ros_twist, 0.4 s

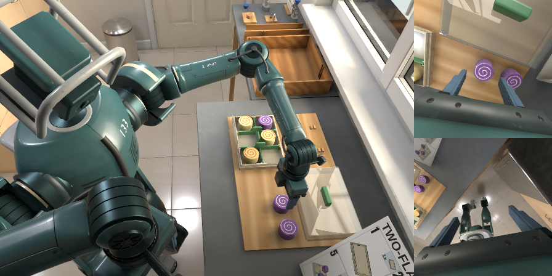R 379 -173 422, 0 0 -100, 0 -100 0, 110. L 491 283 85, -1 0 -100, 65 -76 0, 72. Base. Camera 541 -261 947, -33 55 -77, 86 52 0

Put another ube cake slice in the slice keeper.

right_twist: {linear: {x: 0.000, y: 0.000, z: 0.000}, angular: {x: 0.00, y: 0.00, z: 0.00}}
right_gripper: {position: 0.110}
left_twist: {linear: {x: 0.002, y: -0.003, z: -0.009}, angular: {x: 0.01, y: 0.01, z: 0.00}}
left_gripper: {position: 0.072}
cmd_vel: {linear: {x: 0.000, y: 0.000}, angular: {z: 0.000}}
